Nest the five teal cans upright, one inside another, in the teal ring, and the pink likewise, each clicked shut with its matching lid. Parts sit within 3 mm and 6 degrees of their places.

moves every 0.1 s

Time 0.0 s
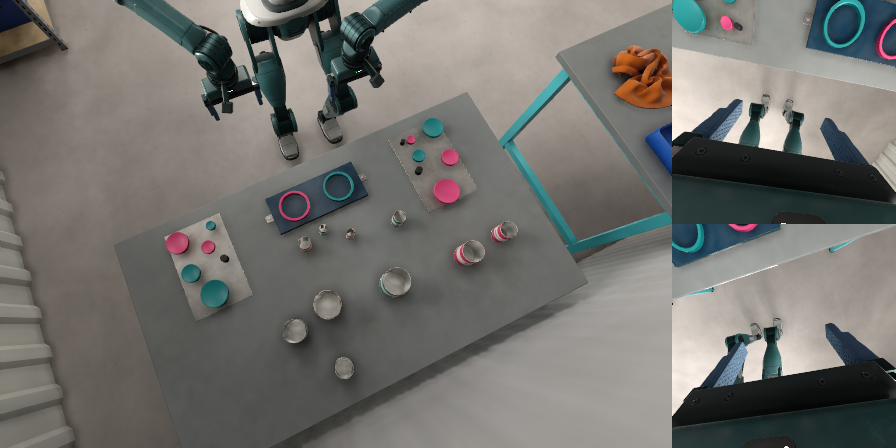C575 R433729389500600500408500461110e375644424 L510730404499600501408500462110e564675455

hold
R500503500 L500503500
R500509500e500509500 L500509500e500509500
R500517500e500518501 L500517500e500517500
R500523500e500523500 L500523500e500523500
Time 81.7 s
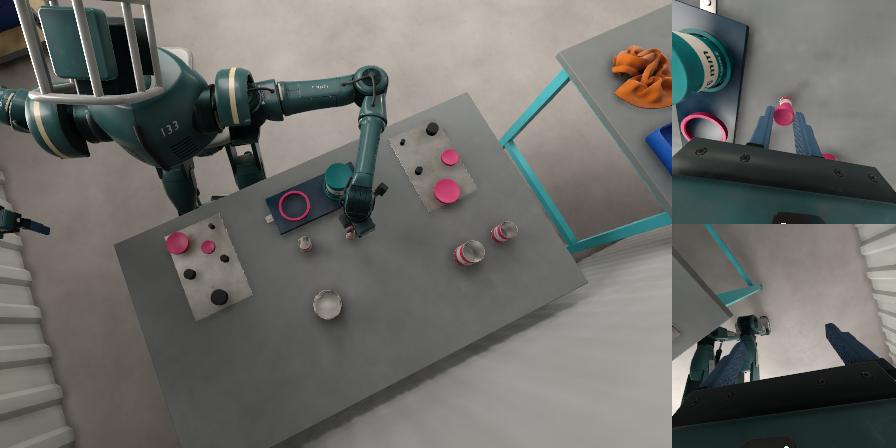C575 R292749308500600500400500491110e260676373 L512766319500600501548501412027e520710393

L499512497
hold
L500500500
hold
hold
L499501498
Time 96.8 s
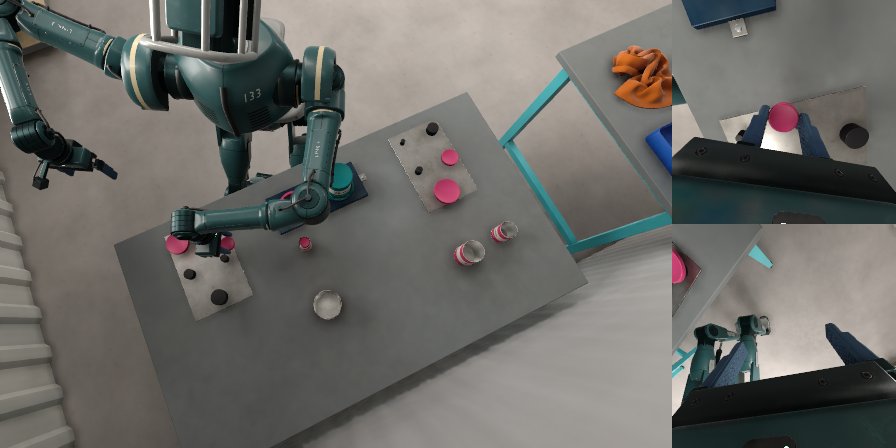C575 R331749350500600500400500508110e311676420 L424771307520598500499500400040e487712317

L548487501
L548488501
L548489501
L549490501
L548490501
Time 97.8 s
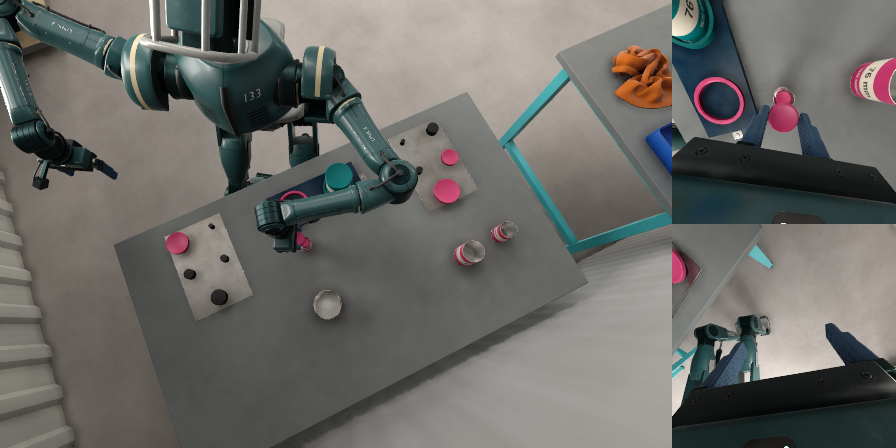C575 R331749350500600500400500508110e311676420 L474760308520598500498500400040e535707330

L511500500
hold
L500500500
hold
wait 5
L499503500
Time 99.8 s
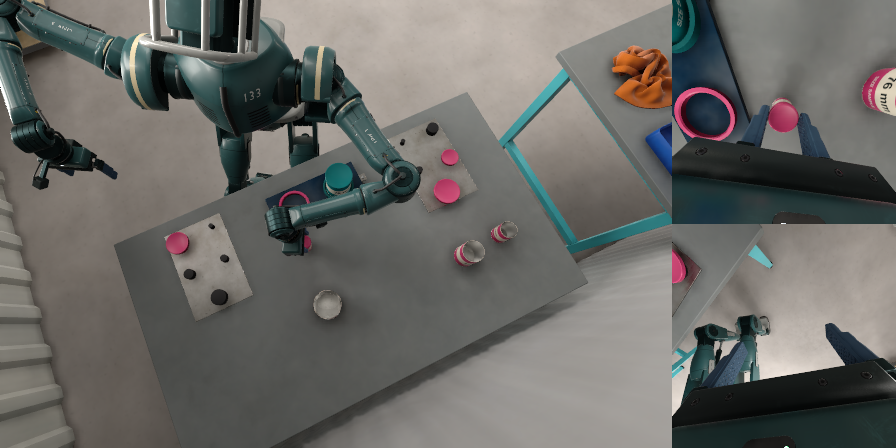C575 R331749350500600500400500508110e311676420 L477772308520598500498500400040e537713331

L501509501
L501512502
L502514502e500501500
L502514502e499503500
L502513502502500500500e499506500
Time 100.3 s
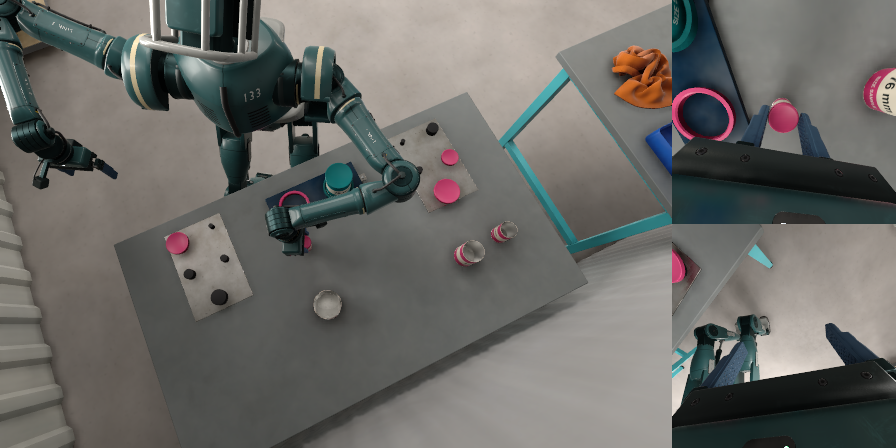C575 R331749350500600500400500508110e311676420 L477773308521598499498500400041e537712331

hold
hold
L501506501501500500500
L500499500500500500500
L501491499
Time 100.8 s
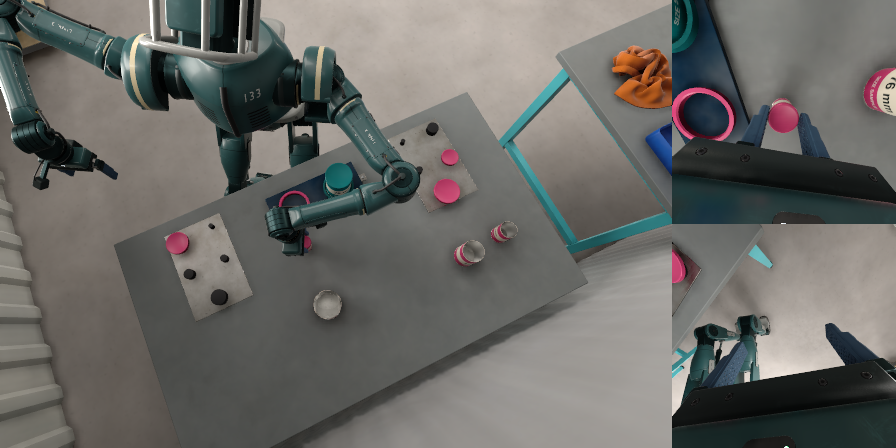C575 R331749350500600500400500508110e311676420 L477772308521598500498500400040e536712331

L505484500
L516480501
L528479502
L539481502
L546483503
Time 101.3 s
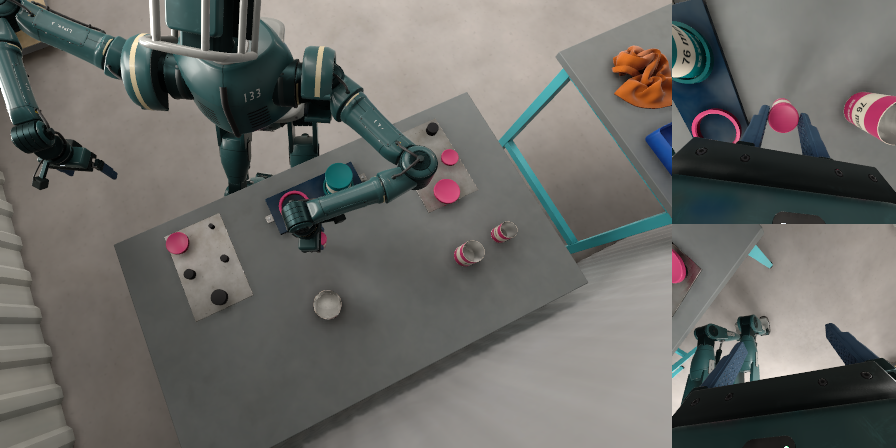C575 R331749350500600500400500508110e311676420 L491762308520598500498500400040e546708338

L550486503
L551489503
L551490503
L552491504
L551492504
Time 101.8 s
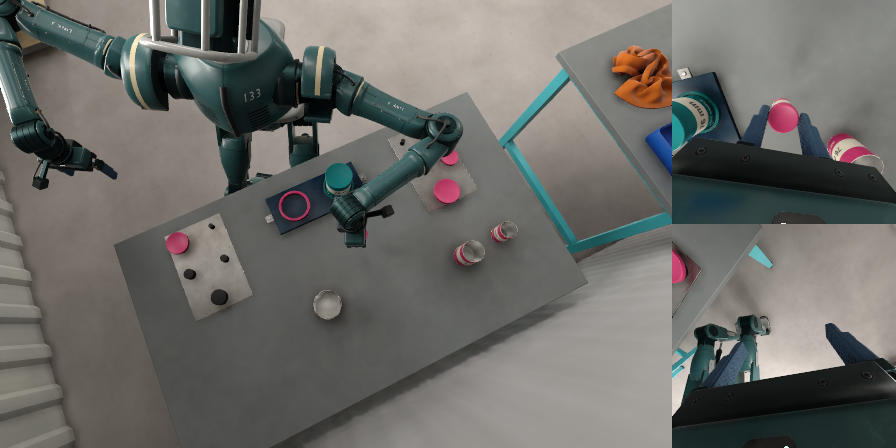C575 R331749350500600500400500508110e311676420 L516756310520598500498500400040e562708360

L551493503
L552493503
L551494503
L552495503
L552495503
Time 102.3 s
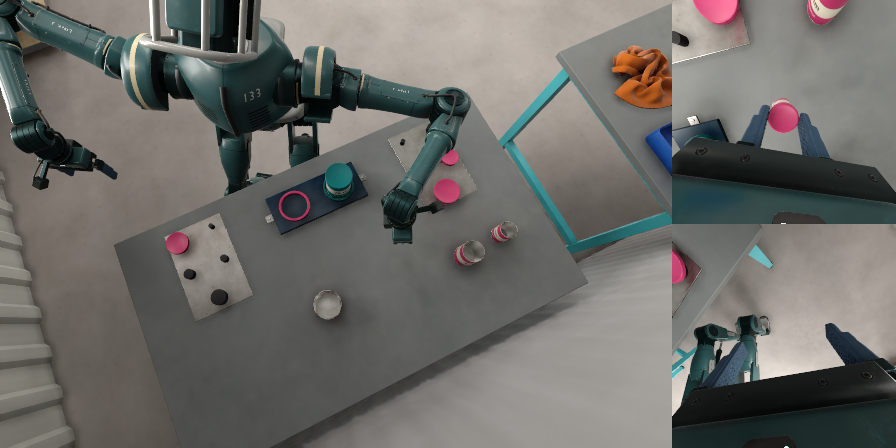C575 R331749350500600500400500508110e311676420 L548753312520598500498500400040e568710378

L552495503
L551495503
L552496503
L551496503
L551496503500501499500
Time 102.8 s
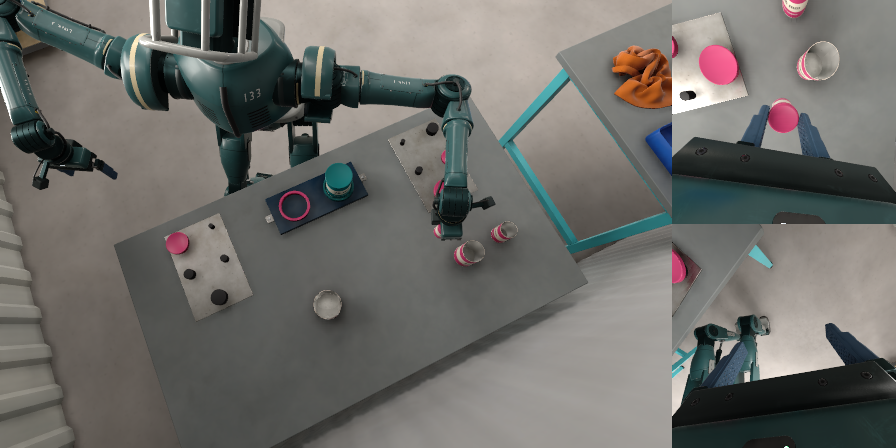C575 R331749350500600500400500508110e311676420 L574750314520598500498500400040e570710387

L551497503
L552497504
L552497503
L551497503
L552497503
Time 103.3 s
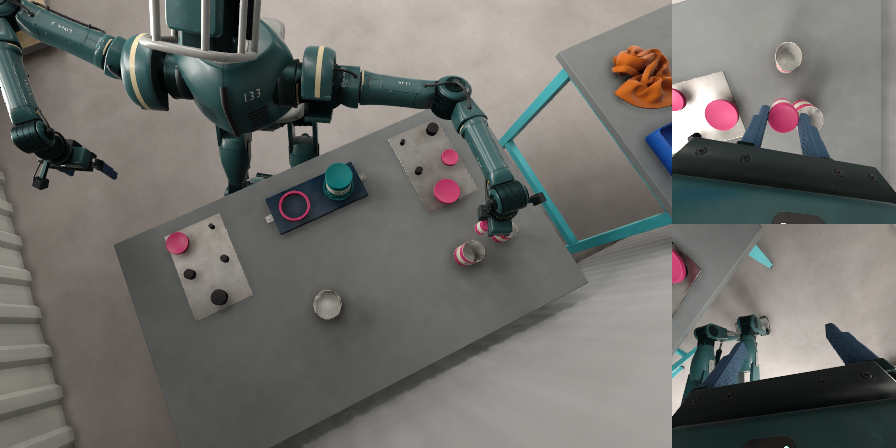C575 R331749350500600500400500508110e311676420 L602748316520598499497500400040e570710386

L549498502
L545499501
L536500501
Re500500501 L525501500e496494482
L513500499
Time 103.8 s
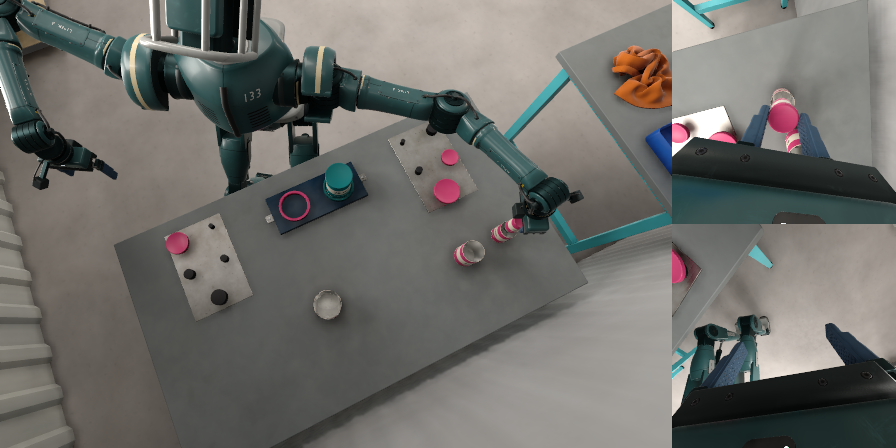C575 R331749350500600500400500508110e311676420 L624749317520598500497500400040e568708376

hold
hold
hold
L499501500
L499503500
L500505499
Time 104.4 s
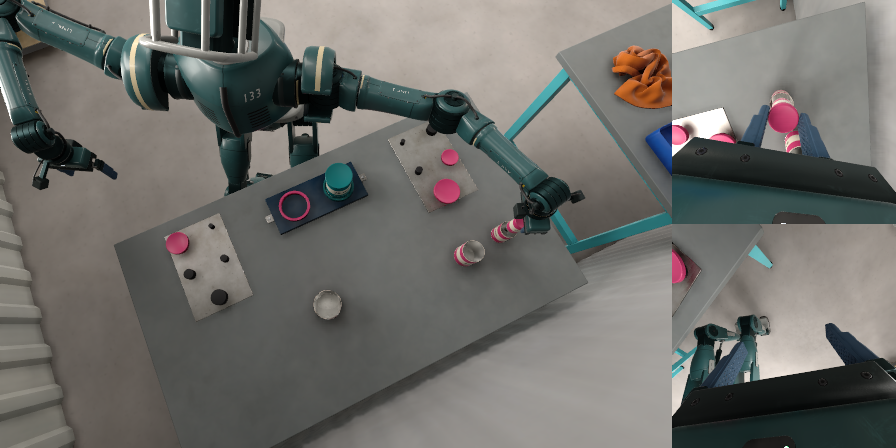C575 R331749350500600500400500508110e311676420 L625749317521598499497500400040e567708375

L500507499
L500510500
L500511500
L500511500
L500511500
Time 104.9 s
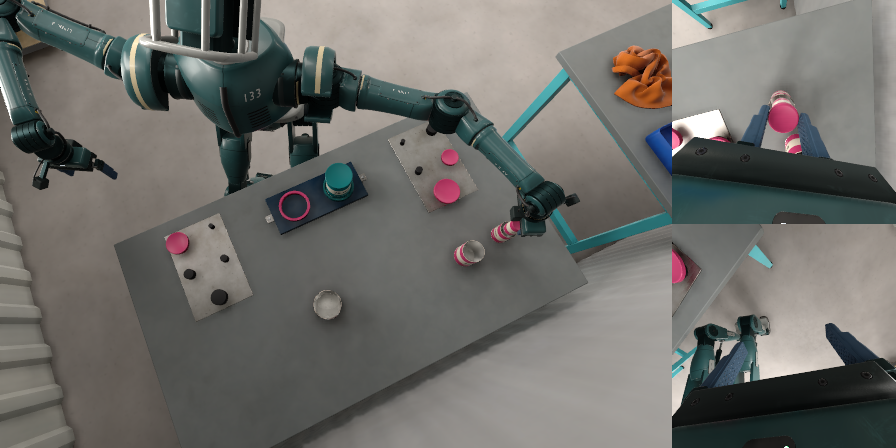C575 R331749350500600500400500508110e311676420 L625754317521598499497500400040e568709376

L499515500
L500519500
L500523500
L500524500
L500519500
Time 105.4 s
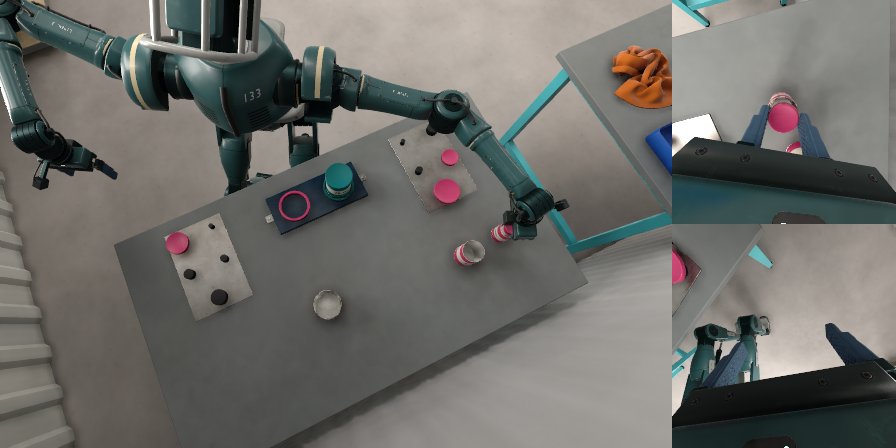C575 R331749350500600500400500508110e311676420 L625764317521598499497500400040e568711377

L500513500
L500506500
hold
L500500500
hold
L500500500500500500510
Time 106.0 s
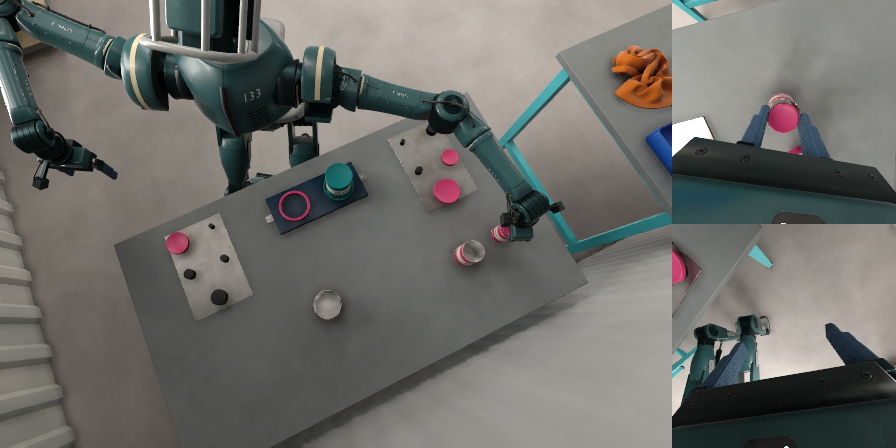C575 R331749350500600500400500508110e311676420 L625769317521598499497500400040e568712377

L500500500500500500506
hold
hold
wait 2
L497495504
L494490510
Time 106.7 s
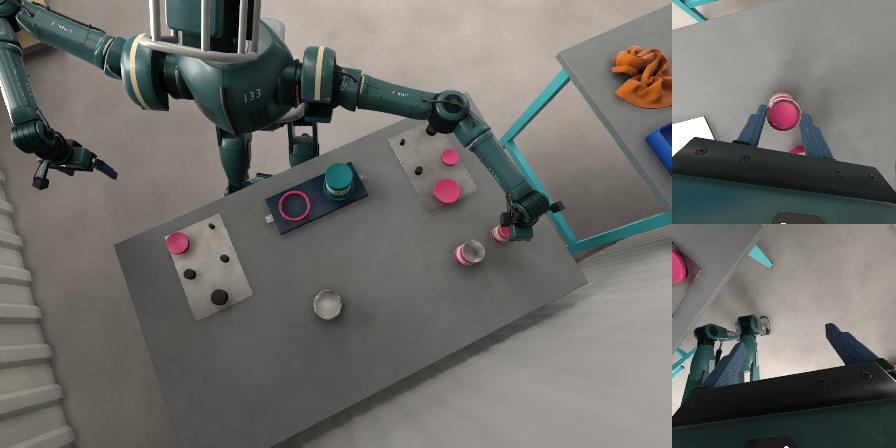C575 R331749350500600500400500508110e311676420 L624768317521598499497500400046e568711378

L489491521
L483495531500500500521
L478498539500499500500
L475501544500499501500e498503555
Re500503501 L474503547500499501500e494505554
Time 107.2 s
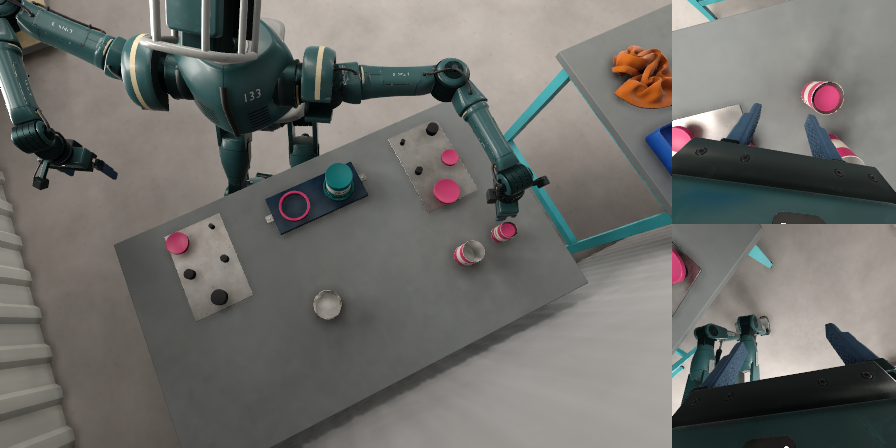C575 R331749350500600500400500508110e311676420 L615765335521598499498500400066e570711402

L474503547501499501500e490504551
L474505546501498501500e487500549
L474507546e483500549
L474508547500499501500e480504546
L474508545500499501500
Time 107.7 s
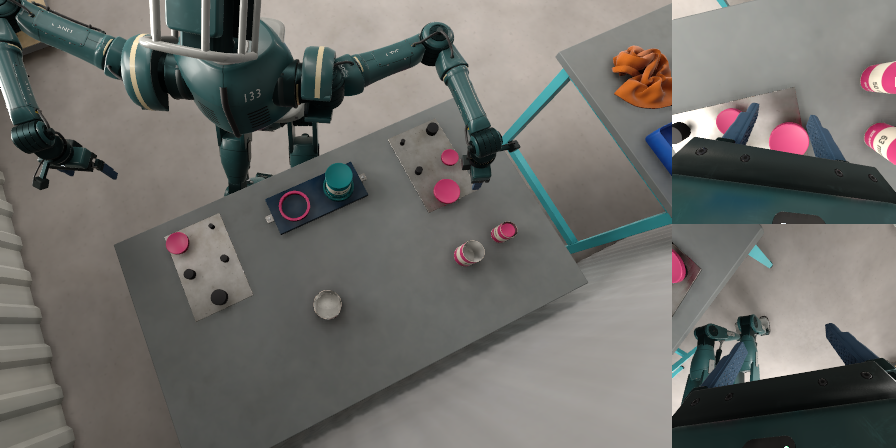C575 R331749350500600500400500508110e311676420 L601768360521598500500500400067e562713430

L476510543
L478512539501499501500e476500534
L483513529e480502526
L490512518e487504515
L495508509e493503508
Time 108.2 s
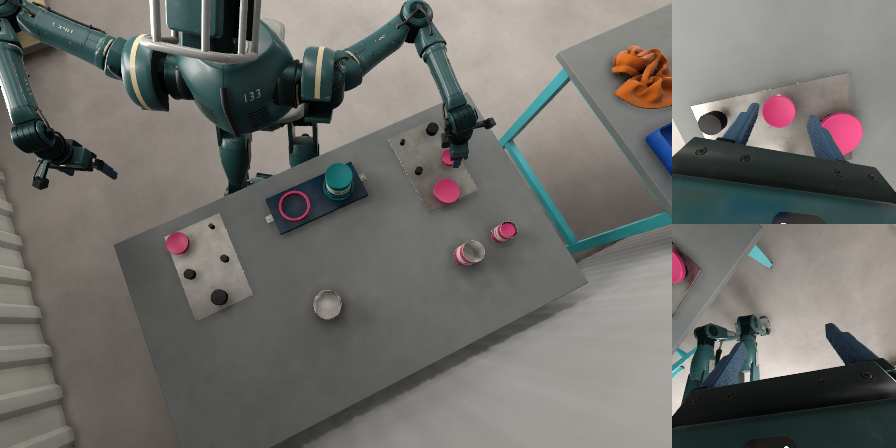C575 R331749350500600500400500508110e311676420 L591773378521598501501501400067e550714447

Le498499503
L500500500
hold
hold
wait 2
L501500500
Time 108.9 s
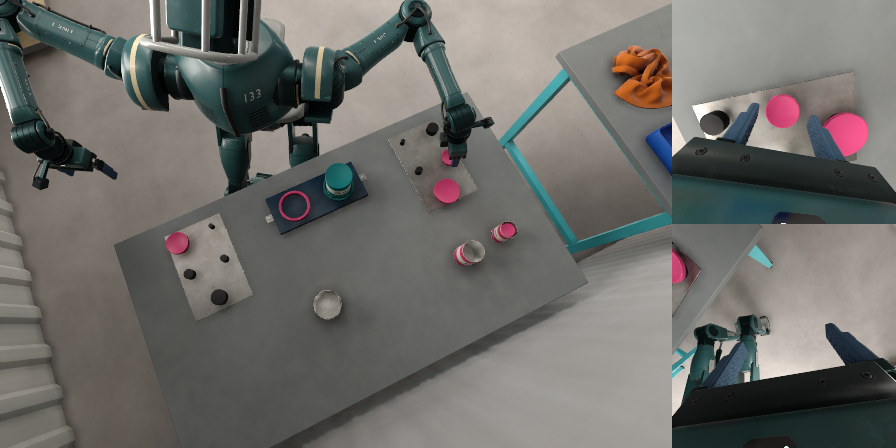C575 R331749350500600500400500508110e311676420 L590774379521598501501501400067e550713447

hold
hold
hold
L500505501
L500510501
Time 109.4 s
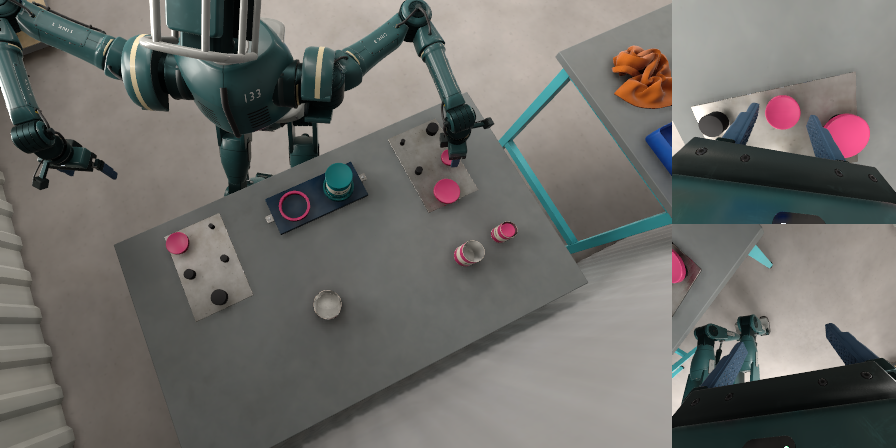C575 R331749350500600500400500508110e311676420 L590776379521598501501501400067e550714447

L500513500
L500513500
L500509500
L500505500
hold
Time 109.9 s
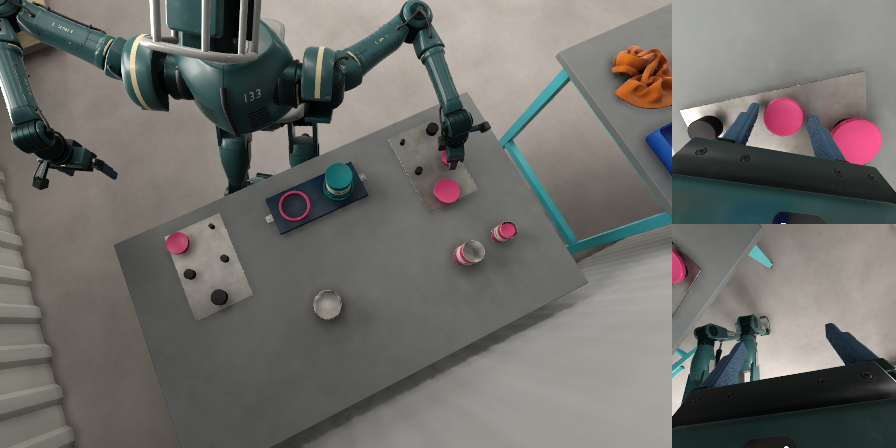C575 R331749350500600500400500508110e311676420 L590781379521598501501501400067e550714447

L500501500
L499500500500500500460
L500500500500500500460e499504501
L500500500500500500460
L500501500500500500460
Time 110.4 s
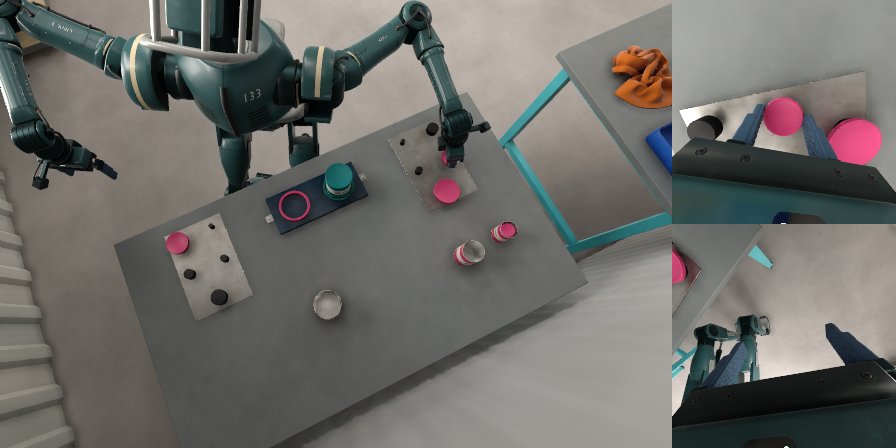C575 R331749350500600500400500508110e311676420 L590781379521598501502501400053e550715447

L500500500500500500490
L500500500500500500490
L500500500500500500490
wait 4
L501493498
L504485494
L510483485
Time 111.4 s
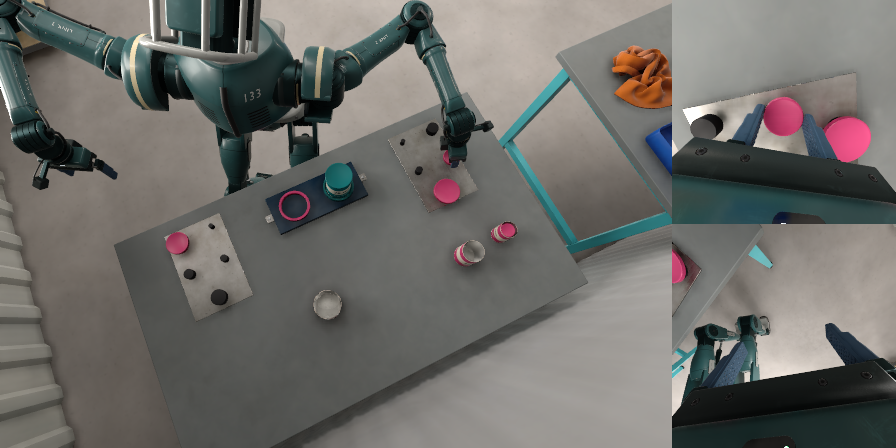C575 R331749350500600500400500508110e311676420 L591777377521598501501501400053e551714446

L516484475e518498478
L521484465e523502468
L525484460
L527485457
L527487457
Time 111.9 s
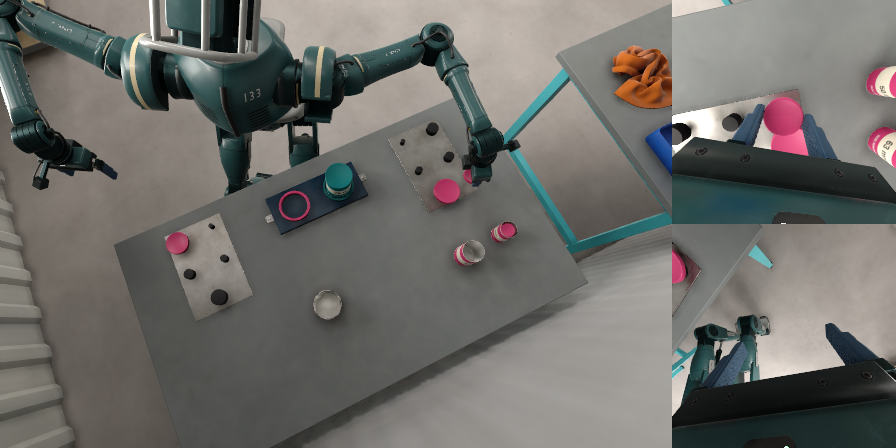C575 R331749350500600500400500508110e311676420 L604768357520598501502501400053e563713428

L527487457e517500454
L527488457
L527489457
L527490458500501499500
L527490458
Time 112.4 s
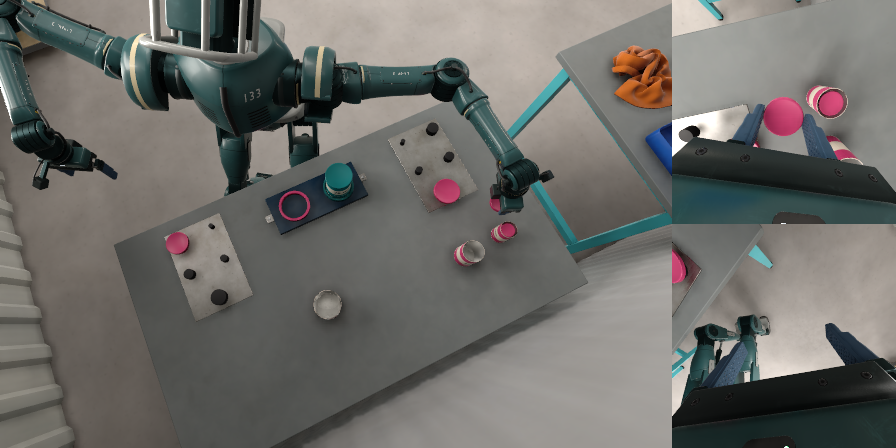C575 R331749350500600500400500508110e311676420 L619762333519598501501501400053e570712400

L525492462
L520495471
L514498479
L508500490
L503500497
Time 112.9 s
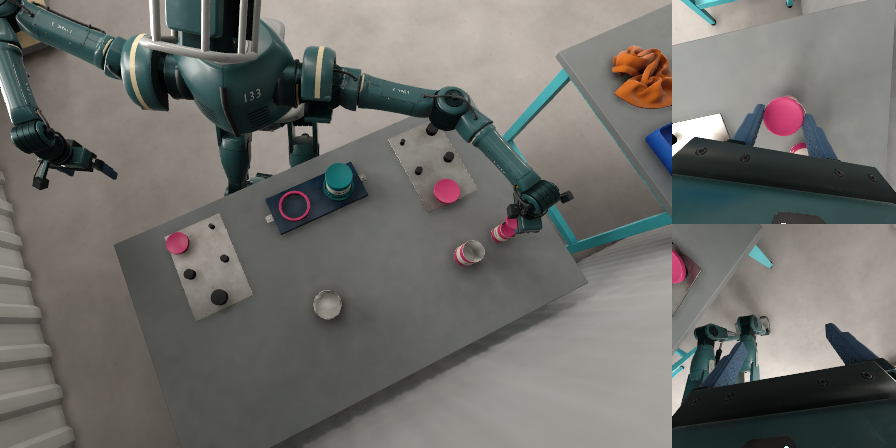C575 R331749350500600500400500508110e311676420 L626761321520598501501501400053e568711379

hold
hold
L499502497
L498504494
L497507492
L497509493
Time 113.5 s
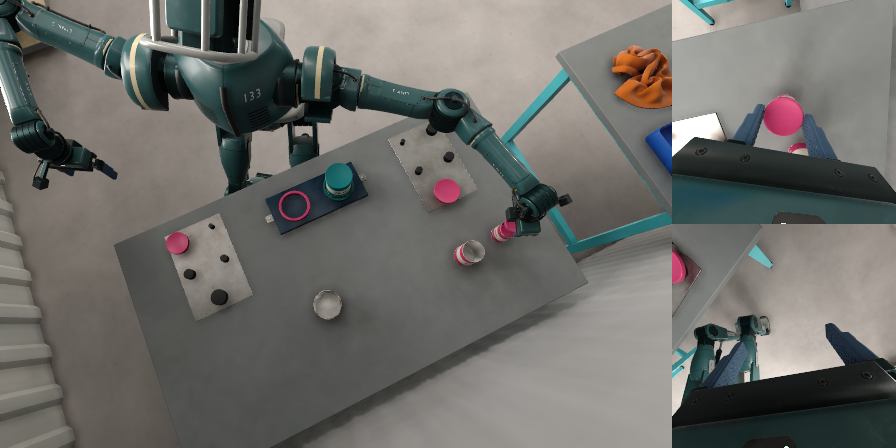C575 R331749350500600500400500508110e311676420 L626762319520598501501501400053e568711377

L498511494
L499511497
L499510499499500500500
L500509500
L500508500
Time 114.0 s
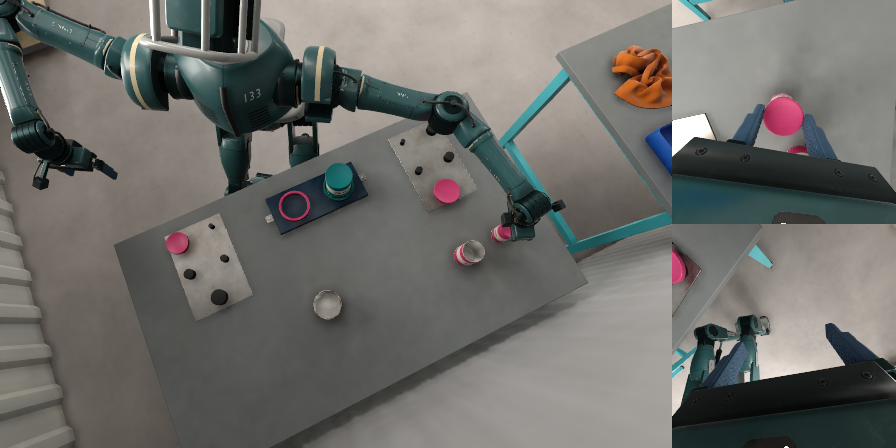C575 R331749350500600500400500508110e311676420 L625768317520598500501500400053e568712376

L500508500
L501510501501500500500
L501509501
L501512501
L501514501
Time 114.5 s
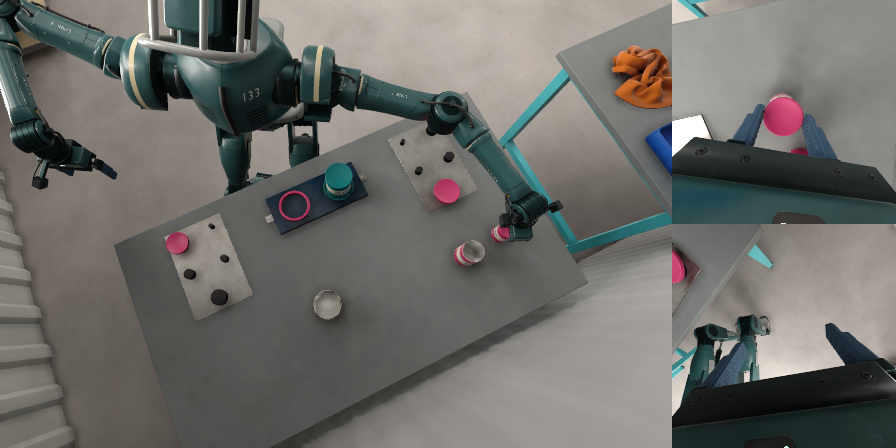C575 R331749350500600500400500508110e311676420 L625770317521598500501499400053e568712376

L501513502502500501500
hold
hold
L501506501501500501500
L500499501500500500500
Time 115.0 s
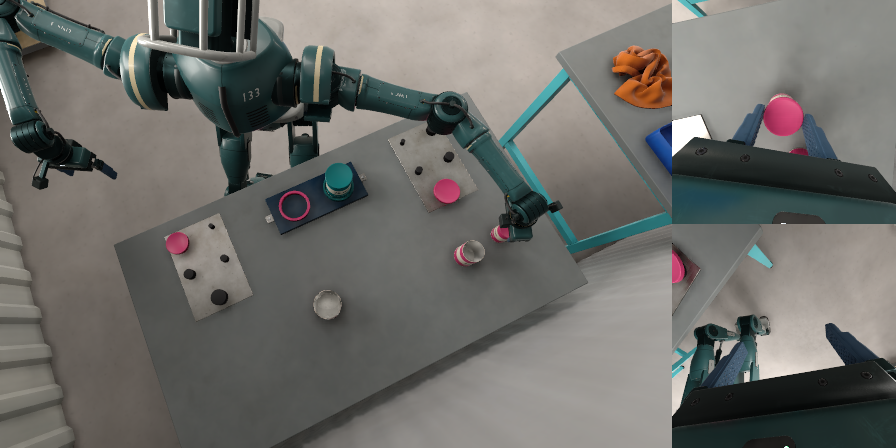C575 R331749350500600500400500508110e311676420 L625770317521598500501500400053e568712376

L500489501
L499478500
L492466496
L485459491
L476460485
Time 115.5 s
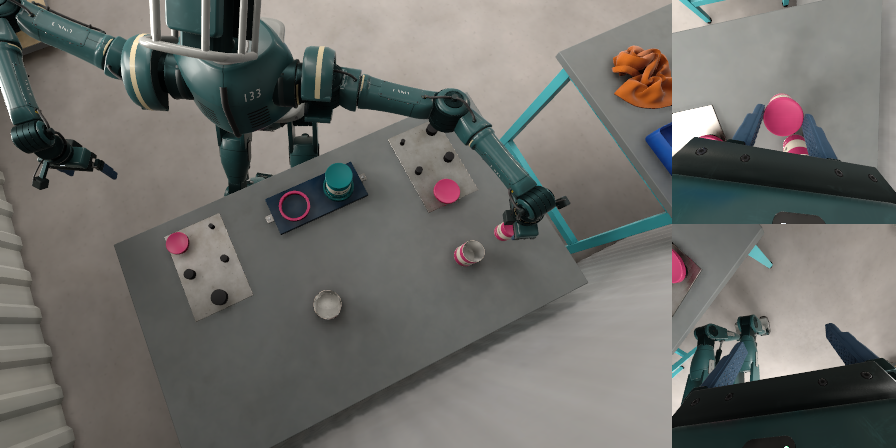C575 R331749350500600500400500508110e311676420 L623758316521598499501499400053e568710377

L466465480
L460475477
L459485476
L467495481
L476501486501501501500
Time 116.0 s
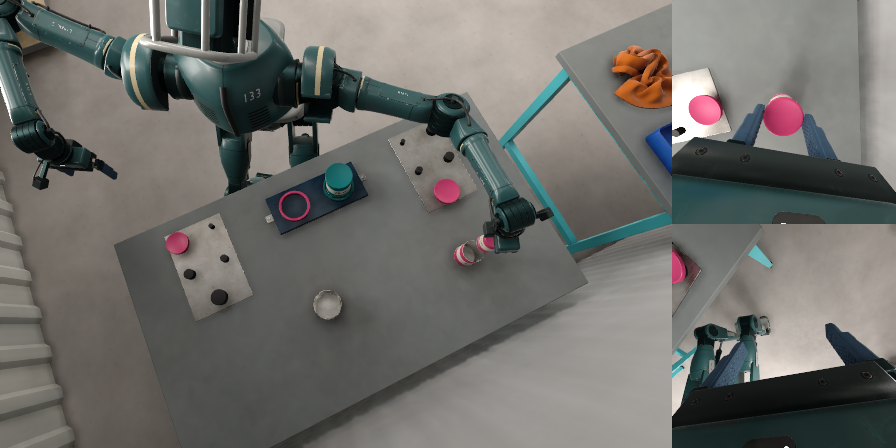C575 R331749350500600500400500508110e311676420 L603744304522598500501499400053e567709373

L488503494
hold
hold
L501500500
hold
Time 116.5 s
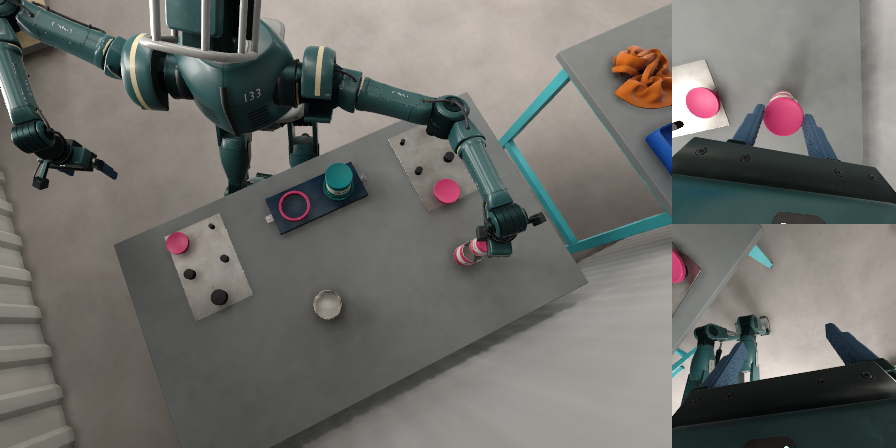C575 R331749350500600500400500508110e311676420 L599745302521598501500500400053e567709372

hold
L498500499e500497500
L497501497e499497500
L496503496e499499499
L496504497e499500498
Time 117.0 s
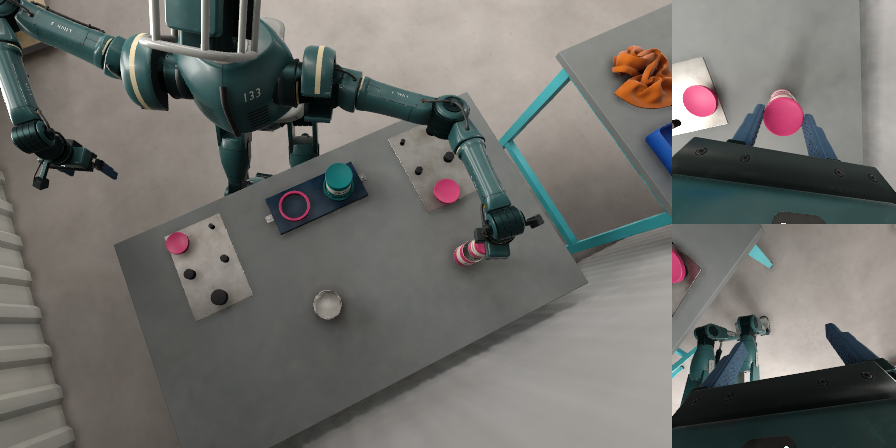C575 R331749350500600500400500508110e311676420 L598746301521598500500500400053e566708371

L497504497
L498506498
L499509499
L500511501
L500516501
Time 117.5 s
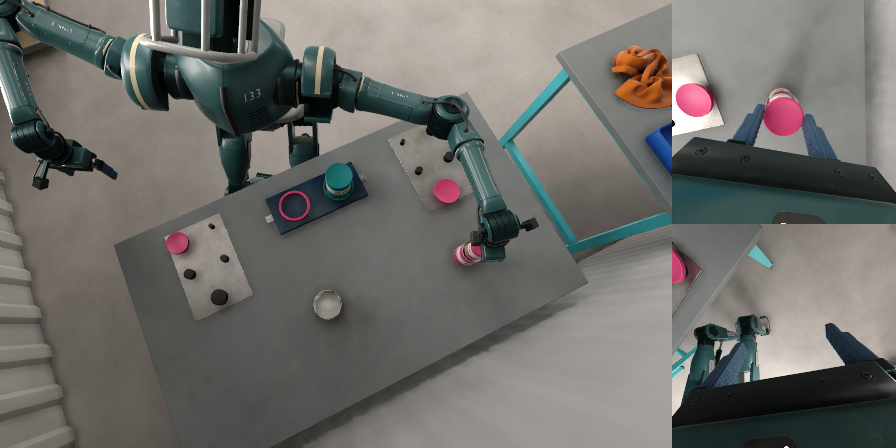C575 R331749350500600500400500508110e311676420 L597750300521598500500500400053e566709372

L500523500
L500528500
L500529500
L500524500
L500517500
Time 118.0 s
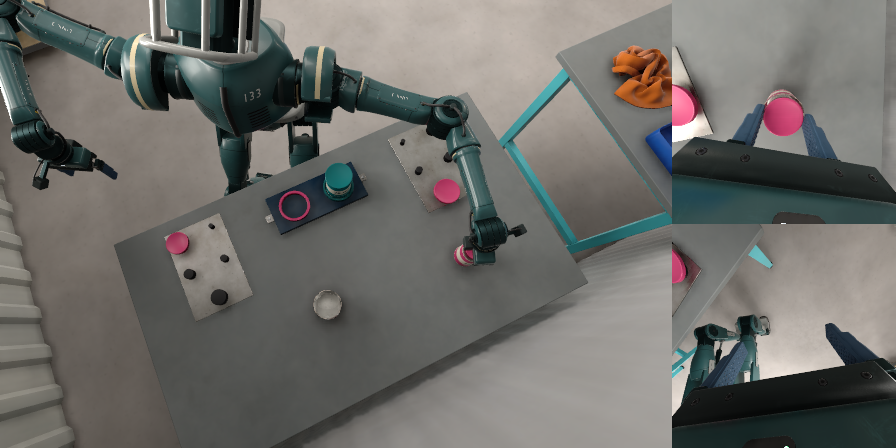C575 R331749350500600500400500508110e311676420 L597764300521598501500501400053e567711373

L500509500
hold
hold
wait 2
L500500500500500500510
L500500500500500500506
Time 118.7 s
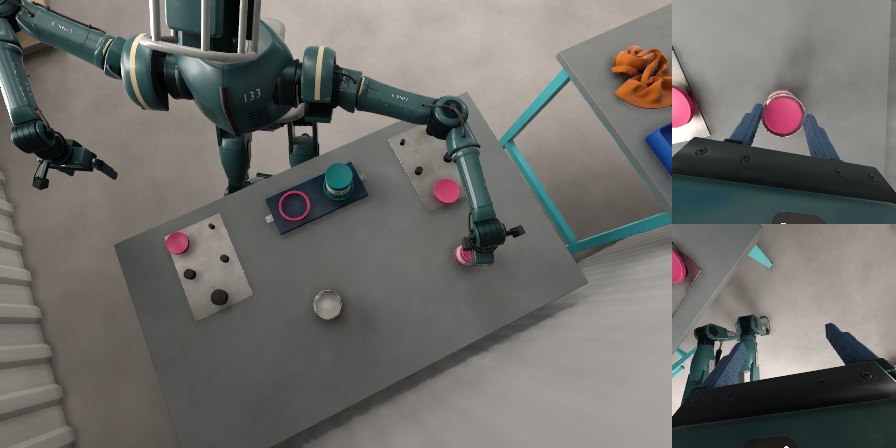C575 R331749350500600500400500508110e311676420 L597766300521598500500500400061e567711373

hold
hold
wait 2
L494496500500501500500
L486493500500502500500
L474494501500504500500
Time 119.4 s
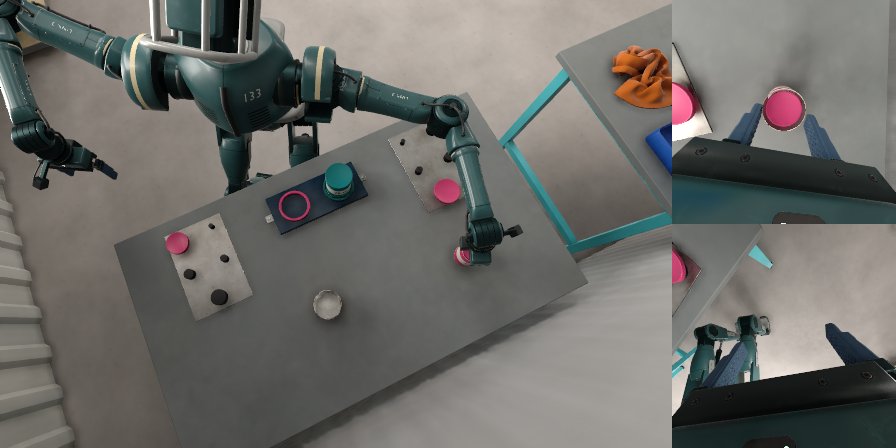C575 R331749350500600500400500508110e311676420 L595765300521598500499500400059e567711374

L463496501500506500521
L454498502500508500500
L450500502500510500500
L447501501501512501500
L447501501501512501500
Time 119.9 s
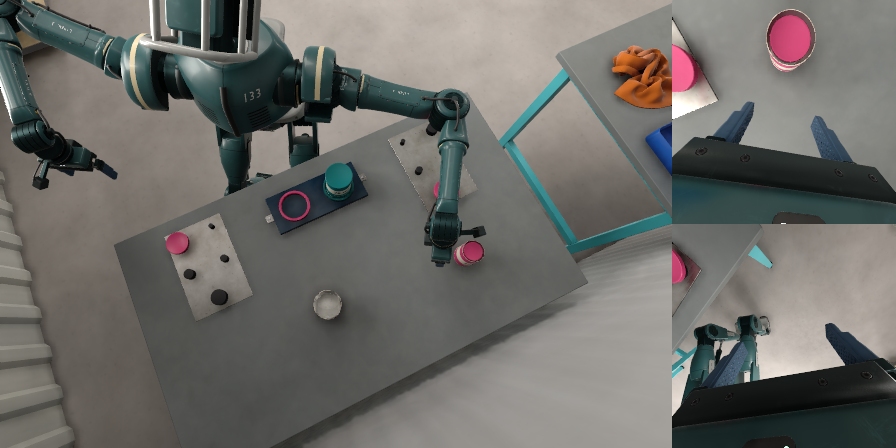C575 R331749350500600500400500508110e311676420 L569763301521598497482500402080e568711377

L447501502500513500500
L446502502500514500500
L447502501500515501500
Re500500500 L448502501501515501500e495497484
L447502501501515501500
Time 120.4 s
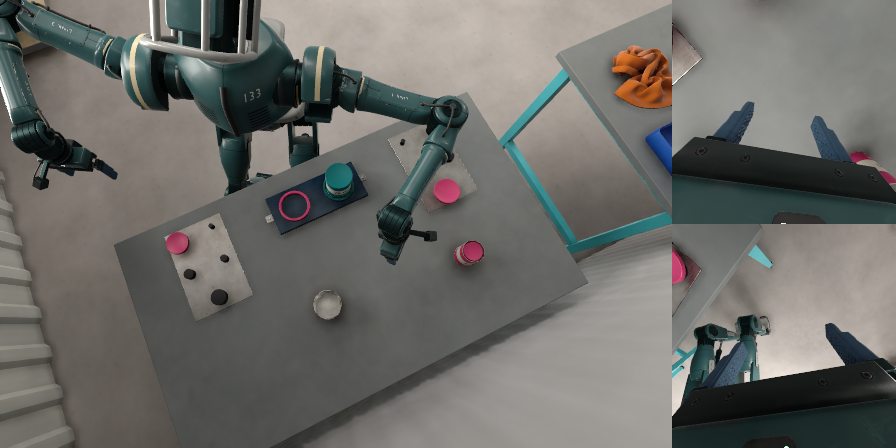C575 R331749350500600500400500508110e311676420 L540764302519598491456501410080e567711372

L446502501500516501500
L446503501500517500500
L446502501500518500500
L447502501500517501500
L447502502500517501500
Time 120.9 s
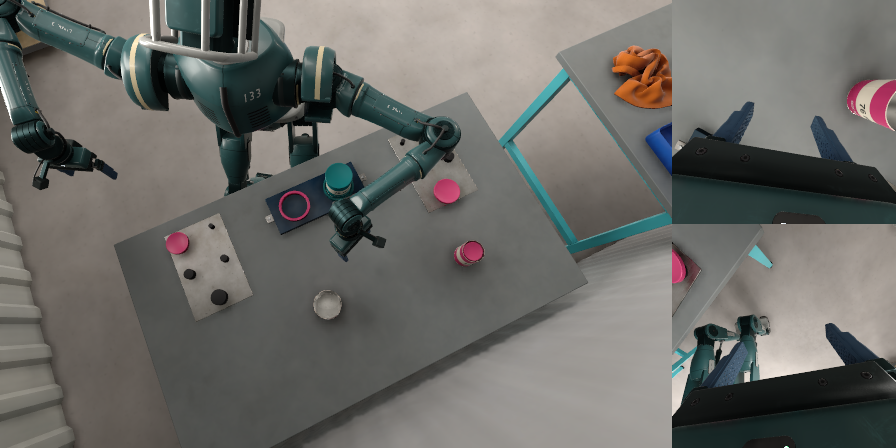C575 R331749350500600500400500508110e311676420 L510765303515598486430501429080e560711357

L447503502500518500500e480499467
L447503501500518500500e476498466
L448502501500518501500e473499467
L447502502501518501500
L447503502501517500500
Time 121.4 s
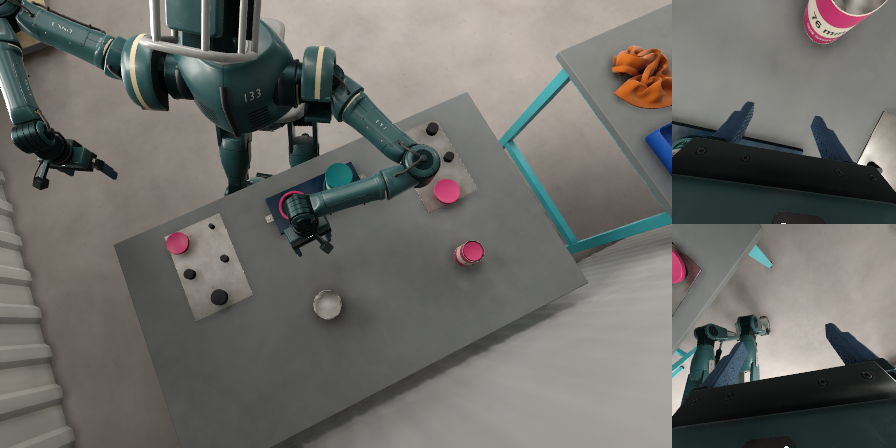C575 R331749350500600500400500508110e311676420 L480766304509598482410501457080e546711339

L448503501500517500500
L447503502500518501500
L446503502500518501500
L446503502500517501500
L446503502500517500500
